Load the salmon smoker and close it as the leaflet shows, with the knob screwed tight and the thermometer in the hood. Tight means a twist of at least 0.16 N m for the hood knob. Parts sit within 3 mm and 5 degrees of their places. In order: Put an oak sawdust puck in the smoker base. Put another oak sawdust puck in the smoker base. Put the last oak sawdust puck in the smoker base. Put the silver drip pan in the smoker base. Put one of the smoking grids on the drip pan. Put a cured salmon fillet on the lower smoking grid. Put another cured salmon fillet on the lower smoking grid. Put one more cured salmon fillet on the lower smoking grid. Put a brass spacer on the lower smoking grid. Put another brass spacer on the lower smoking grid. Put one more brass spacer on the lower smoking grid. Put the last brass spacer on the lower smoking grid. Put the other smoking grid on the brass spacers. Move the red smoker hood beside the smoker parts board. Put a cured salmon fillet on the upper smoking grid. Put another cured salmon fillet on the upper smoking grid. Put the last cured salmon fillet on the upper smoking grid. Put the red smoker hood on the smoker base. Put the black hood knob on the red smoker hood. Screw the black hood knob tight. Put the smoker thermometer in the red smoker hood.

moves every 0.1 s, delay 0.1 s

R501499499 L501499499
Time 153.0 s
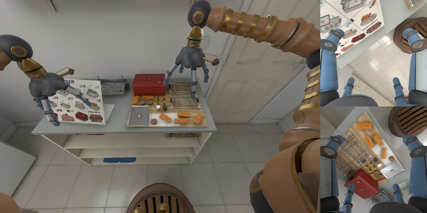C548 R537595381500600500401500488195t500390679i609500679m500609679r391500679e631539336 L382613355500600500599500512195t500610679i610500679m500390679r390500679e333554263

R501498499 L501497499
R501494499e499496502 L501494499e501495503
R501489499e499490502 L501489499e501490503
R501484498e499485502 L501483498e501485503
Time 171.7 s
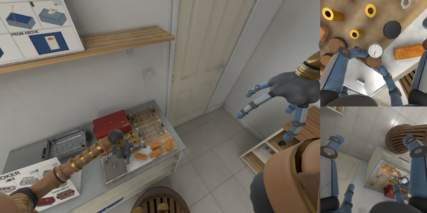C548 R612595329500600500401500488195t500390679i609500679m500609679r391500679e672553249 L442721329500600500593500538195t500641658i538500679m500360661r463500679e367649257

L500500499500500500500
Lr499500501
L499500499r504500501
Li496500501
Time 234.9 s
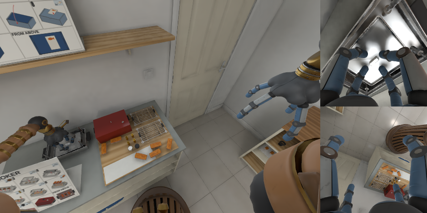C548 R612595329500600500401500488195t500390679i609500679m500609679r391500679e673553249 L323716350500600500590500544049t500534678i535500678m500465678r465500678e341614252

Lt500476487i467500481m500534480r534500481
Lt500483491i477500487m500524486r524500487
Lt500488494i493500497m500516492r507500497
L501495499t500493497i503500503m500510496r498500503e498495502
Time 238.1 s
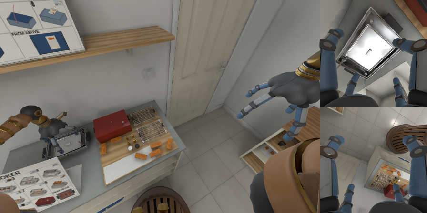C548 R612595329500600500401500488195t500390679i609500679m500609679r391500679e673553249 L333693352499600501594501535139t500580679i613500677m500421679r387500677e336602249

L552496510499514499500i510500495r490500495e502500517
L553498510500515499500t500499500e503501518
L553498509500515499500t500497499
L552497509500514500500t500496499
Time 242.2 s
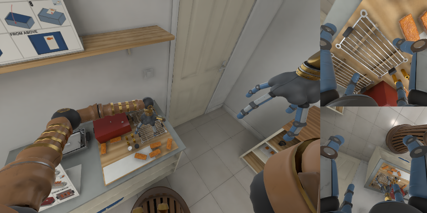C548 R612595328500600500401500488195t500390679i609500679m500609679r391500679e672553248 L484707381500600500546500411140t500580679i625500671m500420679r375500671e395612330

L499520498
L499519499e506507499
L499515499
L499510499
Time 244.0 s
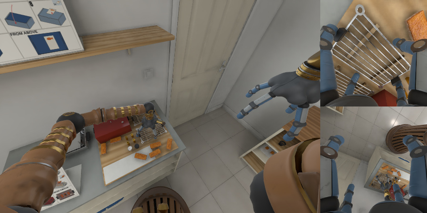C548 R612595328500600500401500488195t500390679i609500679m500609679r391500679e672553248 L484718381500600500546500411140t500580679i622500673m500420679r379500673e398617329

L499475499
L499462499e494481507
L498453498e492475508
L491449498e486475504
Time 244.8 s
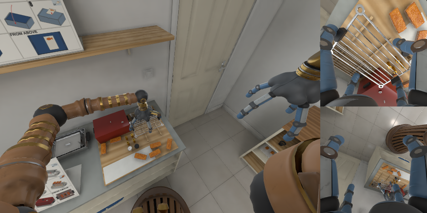C548 R611595328500600500401500488195t500390679i609500679m500609679r391500679e672553248 L470689378500600501545501411140t500580679i622500673m500420679r379501673e380602325

L448497489e464494475
L448499489e466495473
L448499489e468495472
L449499489e470494471
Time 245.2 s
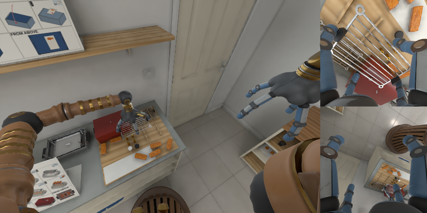C548 R612595328500600500401500488195t500390679i609500679m500609679r391500679e672553248 L450688374501600501545500411140t500580679i622500673m500420679r379501673e368600316

L449499489e472493471
L448499489e473492470
L448499490e475493469
L448498490e477492469
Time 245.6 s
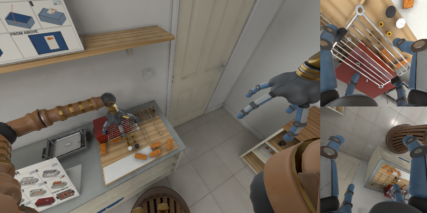C548 R612595328500600500401500488195t500390679i609500679m500609679r391500679e672553248 L428688370501600500545500411140t500580679i622500673m500420679r379501673e354597301

L448499489e479492469
L449499489500500501500e481491470
L449499489e483492470
L449498489e485492471
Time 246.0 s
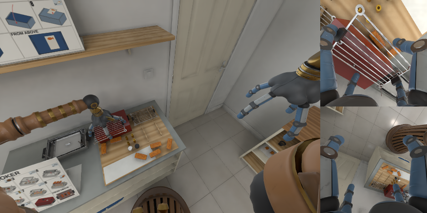C548 R612595329500600500401500488195t500390679i609500679m500609679r391500679e672553248 L405688366500600500545500411140t500580679i622500673m500420679r379501673e344593286

L449498490e487492473
L449499490e488493472
L449499489e490493474
L449499489e491493475
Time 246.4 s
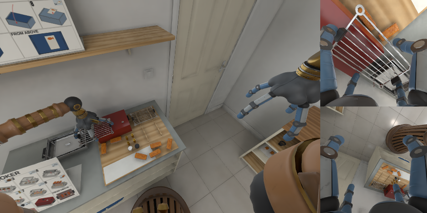C548 R612595329500600500401500488195t500390679i609500679m500609679r391500679e672553248 L382688361500600500545500411140t500580679i622500673m500420679r379501673e337590273

L449499489e493495478
L449498489e494494480
L449498489e495494481
L450499489e496496483
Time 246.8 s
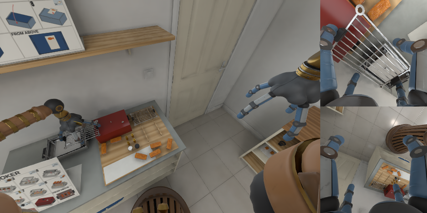C548 R612595329500600500401500488195t500390679i609500679m500609679r391500679e673553248 L356688356500600500545500411140t500580679i622500673m500420679r379501673e333587259

L450499490e497497486
L449498490e498498489
L450499489e498498490
L455504490e499501494
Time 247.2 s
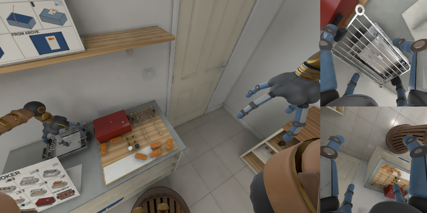C548 R612595329500600500401500488195t500390679i609500679m500609679r391500679e673553248 L336688353501600500545500411140t500580679i622500673m500420679r379501673e332586254

L462508491e500504498
L477513495
L493517498
L501511499
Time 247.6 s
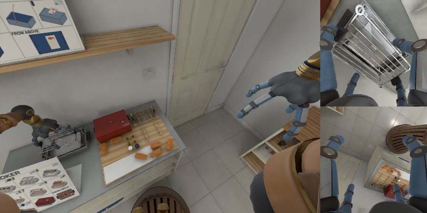C548 R612595329500600500401500488195t500390679i609500679m500609679r391500679e673553249 L323693350501600500545500411140t500580679i622500673m500420679r379501673e333588252

L502502499
hold
hold
hold
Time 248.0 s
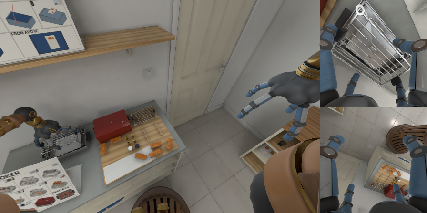C548 R612595329500600500401500488195t500390679i609500679m500609679r391500679e673553248 L323695350500600500545500411140t500580679i622500673m500420679r379501673e333590252

hold
L502498499
hold
L502498499
hold
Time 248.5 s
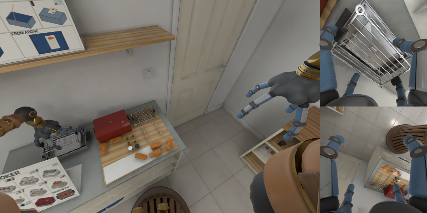C548 R612595329500600500401500488195t500390679i609500679m500609679r391500679e673553248 L323695350500600500545500411140t500580679i622500673m500420679r379501673e333590252

hold
hold
L500500499500501500500
L500502499
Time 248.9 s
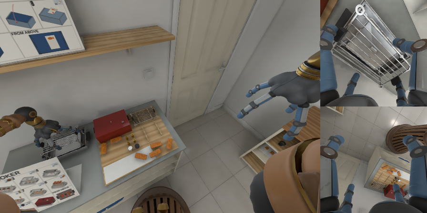C548 R612595329500600500401500488195t500390679i609500679m500609679r391500679e673553248 L323695350500600500545500411140t500580679i622500673m500420679r379501673e333590252

L500505500
L500506500
L501507499
L501508498
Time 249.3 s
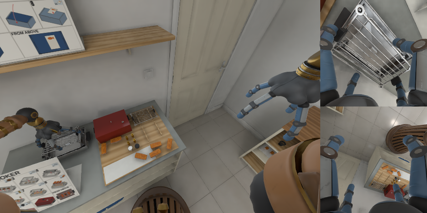C548 R612595329500600500401500488195t500390679i609500679m500609679r391500679e673553248 L323698350500600500545500410140t500580679i622500673m500420679r379501673e333591253

L500513499e502505506
L500517499
L501521499
L501522499
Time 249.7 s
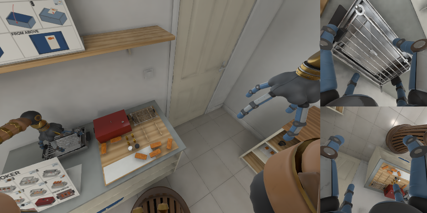C548 R612595329500600500401500488195t500390679i609500679m500609679r391500679e673553248 L323706350500600500545500411140t500580679i622500673m500420679r379501673e334594254

L501518499
L500511499
L501505499
hold
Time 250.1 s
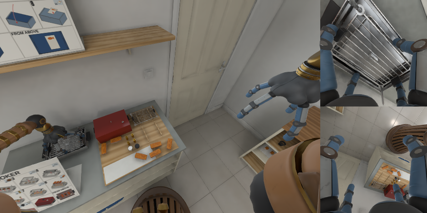C548 R612595329500600500401500488195t500390679i609500679m500609679r391500679e673553248 L323713350500600500545500410140t500580679i622500673m500420679r379501673e336600255

hold
hold
Li504500498r496500498
Li507500496r494500496
Li509500495r492500495
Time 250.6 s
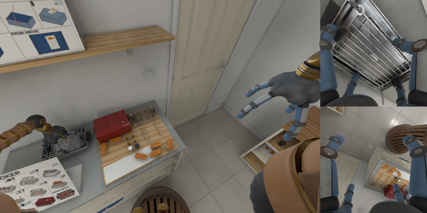C548 R612595329500600500401500488195t500390679i609500679m500609679r391500679e673553249 L323713350500600500545500410140t500580679i624500672m500420679r377500673e336600255

Li506500496
Li499500500r499500500
L500499499i496500502r503500502
hold
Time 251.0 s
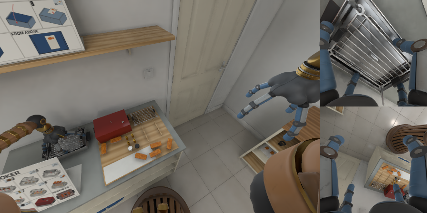C548 R612595329500600500401500488195t500390679i609500679m500609679r391500679e673553248 L323713350500600500545500410140t500580679i629500669m500420679r372500669e336600255

hold
Li498500501
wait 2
L501492499
L501484499
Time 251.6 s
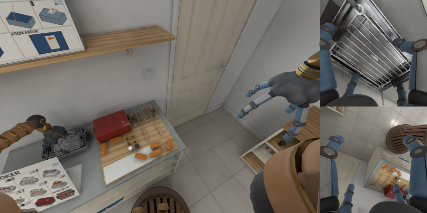C548 R612595329500600500401500488195t500390679i609500679m500609679r391500679e673553248 L323713350500600500545500410140t500580679i625500671m500420679r375500671e336600255

L500481499e497489498
L500484499e497489501
L501490499
hold
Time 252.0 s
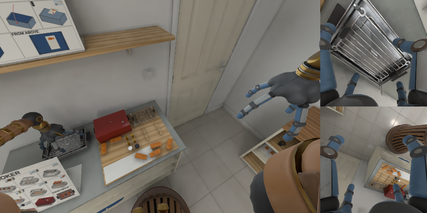C548 R612595329500600500401500488195t500390679i609500679m500609679r391500679e673553249 L323706350500600500545500411140t500580679i625500671m500420679r375500671e335596254

hold
hold
Lt500506501i485500507m500494501r516500507
Lt500523496i484500507m500484498
Lt500525495i484500507m500484498r516500507
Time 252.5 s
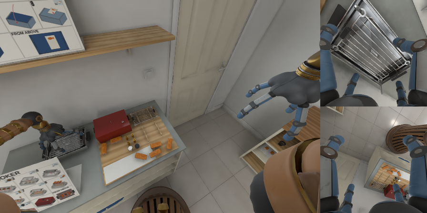C548 R612595329500600500401500488195t500390679i609500679m500609679r391500679e673553248 L323706350500600500545500410153t500588679i615500676m500415679r385500676e334595254

Lt500525493i483500506m500483497r517500506
Lt500522492i483500505m500484496r517500505
Lt500517493i483500504m500484495r517499504
Lt500513494i483500503m500484494r517499503
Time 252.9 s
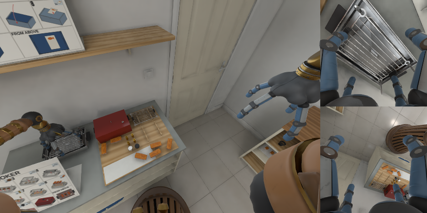C548 R612595329500600500401500488195t500390679i609500679m500609679r391500679e673553248 L323706350500600500545500410195t500616671i598500681m500397676r402501681e334595254

Lt500509496i483500503m500484494r517500503
Lt500507497i484500502m500486494r515500502
Lt500508496i488500500m500489495r512500500
Lt500508496i492500499m500491496
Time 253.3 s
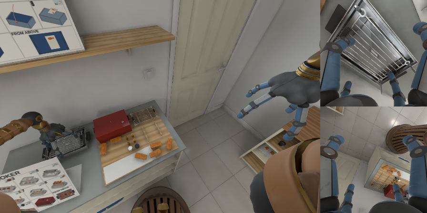C548 R612595329500600500401500488195t500390679i609500679m500609679r391500679e673553249 L323706350500600500545500410195t500629665i577500684m500377668r423500684e334595254

Lt500508495i494500499m500493497r506500499
L500497499t500509495i494500499m500495498r506500499
L500488499i494500499m500495498r506500499
L503477500i495500499m500495498r505500499
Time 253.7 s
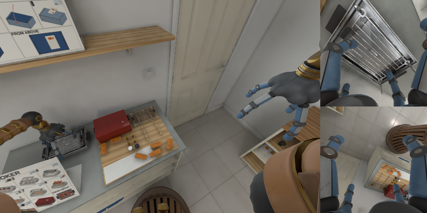C548 R612595329500600500401500488195t500390679i609500679m500609679r391500679e673553248 L323705350500600500545500410195t500639659i570500683m500371666r429500683e334595254

L511467502500501500500t500501499i495500498m500495498r505500498e496482498
L522462505500502500500i496500498m500495498r504500498e496479500
L534472509500504500500i496500498m500495498r504500498e498485507
L544486511499505499500i495500498m500495497r505500498e501494514
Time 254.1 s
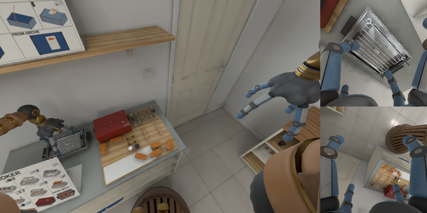C548 R612595329500600500401500488195t500390679i609500679m500609679r391500679e673553249 L332690353499600501542501409195t500642658i564500681m500363662r436500681e332587253

L550496511499506499500e502498516
L551500510500506500500e503501517
L551502505500506500500e503503514
L551501500500506499500r501500499e504505515
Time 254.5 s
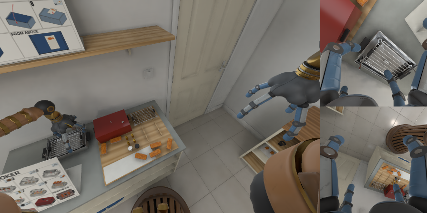C548 R612595329500600500401500488195t500390679i609500679m500609679r391500679e673553248 L352690357499600500534501406195t500642658i560500679m500361661r439500679e333586258

L551501496500507499500e504506513
L552501494500507499500e504505513
L552502492500507499500e504505513
L550502491500507499500e505506514
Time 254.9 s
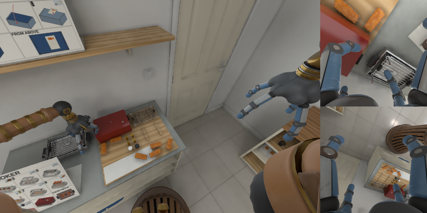C548 R612595329500600500401500488195t500390679i609500679m500609679r391500679e673553248 L375690356500600500525500403195t500642658i560500679m500361661r440500679e334588264

L550502489500507499500e505505515
L549502487500507500500
L549502485500507500500
L549501484499506499500
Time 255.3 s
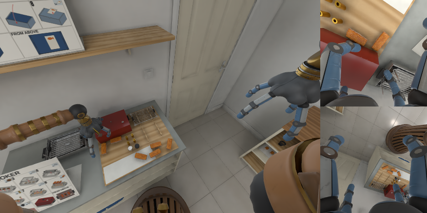C548 R612595329500600500401500488195t500390679i609500679m500609679r391500679e672553248 L397691351499600501514501401195t500642658i560500679m500361661r440500679e336590270

L549502483499507499500e509509520
L548502482500507500500e510508522
L548502482500507500500e512511523
L548502482500507499500e514513524
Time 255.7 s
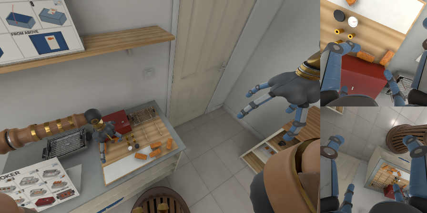C548 R612595329500600500401500488195t500390679i609500679m500609679r391500679e672553248 L419692343499600500503501400195t500642658i560500679m500361661r440500679e340594278

L548502481500507499500e516512526
L547502481499507500500
L547502481499507500500
L548502481500507499500
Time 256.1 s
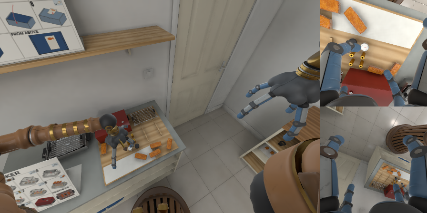C548 R612595329500600500401500488195t500390679i609500679m500609679r391500679e672553248 L440694335500600500492500400195t500642658i560500679m500361661r440500679e347600290

L548504482500507499500
L545509482500507500500e530518530
L537520485500505500500e528520523
L526529488500504499500e523522512
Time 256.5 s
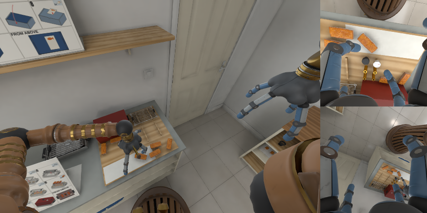C548 R612595329500600500401500488195t500390679i609500679m500609679r391500679e672553248 L461697328500600500482500402195t500642658i560500679m500361661r440500679e360609303

L514528493
L504521496
L500511498
hold
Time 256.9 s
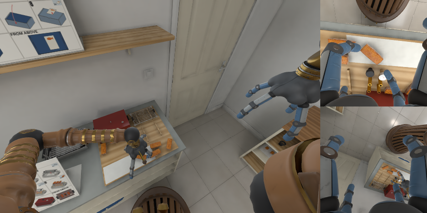C548 R612595329500600500401500488195t500390679i609500679m500609679r391500679e672553248 L467708325500600500479500402195t500642658i560500679m500361661r440500679e366617305

hold
hold
hold
L499500499
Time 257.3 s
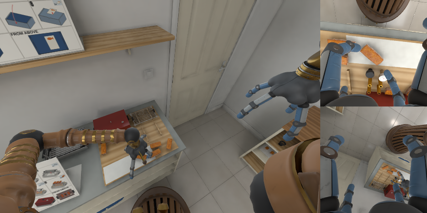C548 R612595329500600500401500488195t500390679i609500679m500609679r391500679e672553248 L467708325500600500479500402195t500642658i560500679m500361661r440500679e366617305

L498500499
hold
hold
hold
L499508499
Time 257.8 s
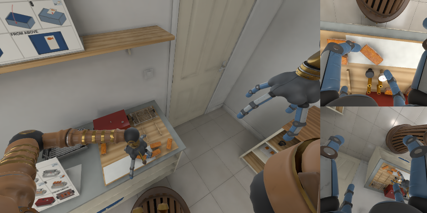C548 R612595329500600500401500488195t500390679i609500679m500609679r391500679e672553248 L467709325500600500479500402195t500642658i560500679m500361661r440500679e366617305

L499516498
L500519498
L500520498
L499516498
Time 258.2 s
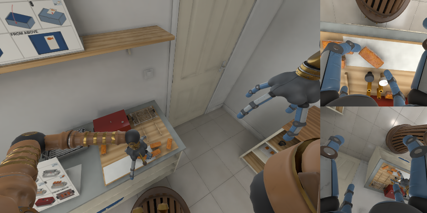C548 R612595329500600500401500488195t500390679i609500679m500609679r391500679e672553248 L467714325500600500480500402195t500642658i560500679m500361661r440500679e367620304

L499511499e503502501
L499505499
L499501499
hold
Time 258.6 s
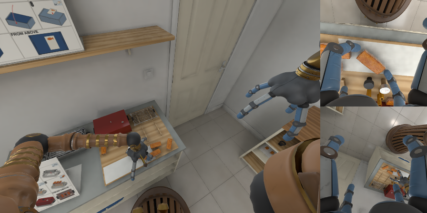C548 R612595329500600500401500488195t500390679i609500679m500609679r391500679e672553248 L467720325500600500480500402195t500642658i560500679m500361661r440500679e368622304

hold
Li496500501r504500501
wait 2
Li496500501r504500501
Li496500501r504500501
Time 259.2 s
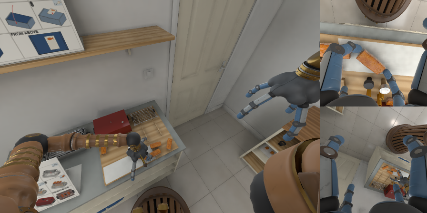C548 R612595329500600500401500488195t500390679i609500679m500609679r391500679e672553248 L467720325500600500480500402195t500642658i556500680m500361661r444500679e368622303

Li495500500
Li494500500r504500501
Li494500500r505500500
Li494500500r505500500
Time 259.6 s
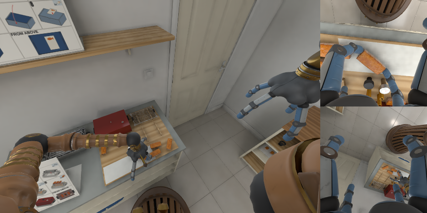C548 R612595329500600500401500488195t500390679i609500679m500609679r391500679e672553248 L467720325500600500480500402195t500642658i552500681m500361661r448500681e368622303

Li494500499r506500500
Li493500499
hold
L499498499
L499488499r506500499
L498476499
L494463501500501500500
